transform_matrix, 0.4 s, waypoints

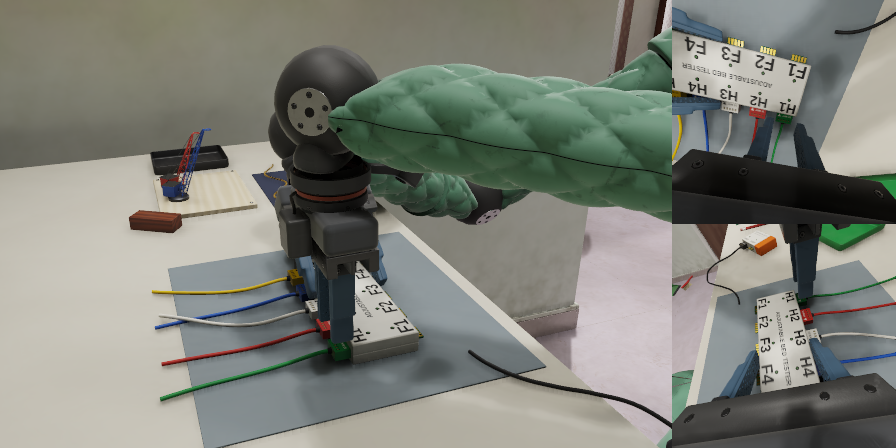R 908 -185 28, 14 75 -64, 98 -19 0, 69. L 974 -92 47, -1 0 -100, 19 98 -1, 30. Camera 1218 360 362, -44 -81 -39, -87 49 -2
right matrix: 0.118 0.983 0.144 0.908 0.631 -0.186 0.753 -0.185 0.767 0.002 -0.642 0.028; gripper: 0.069
left matrix: -0.983 0.186 -0.009 0.974 0.186 0.983 -0.004 -0.092 0.008 -0.006 -1.000 0.047; gripper: 0.030

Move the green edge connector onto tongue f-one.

right matrix: 0.117 0.983 0.141 0.907 0.631 -0.183 0.753 -0.184 0.767 0.001 -0.642 0.027; gripper: 0.060
left matrix: -0.983 0.186 -0.004 0.974 0.186 0.983 -0.003 -0.093 0.004 -0.004 -1.000 0.015
